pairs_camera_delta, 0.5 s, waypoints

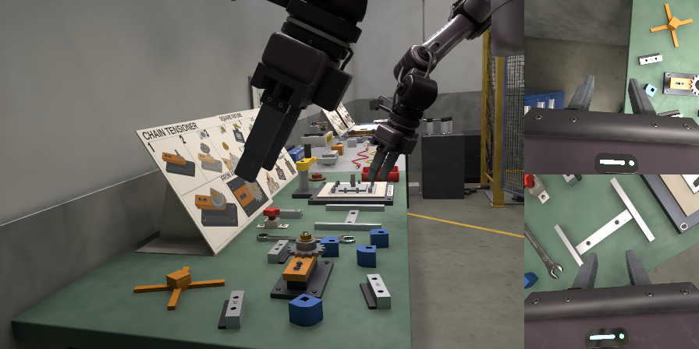R 272 2 1013, -30 87 39, 73 -5 68, 40. L -3 -13 430, -40 86 32, 31 -20 93, 48. Base. Camera 319, -8 -98 -18

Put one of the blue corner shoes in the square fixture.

R: position x=-34 y=+21 z=-119 rotation rx=+6.2 ry=-30.1 rz=-4.4 grip=+5 | L: position x=+0 y=+0 z=+0 rotation rx=+0.0 ry=+0.0 rz=+0.1 | base forward=+0 left=+0 turn_left=+0.0
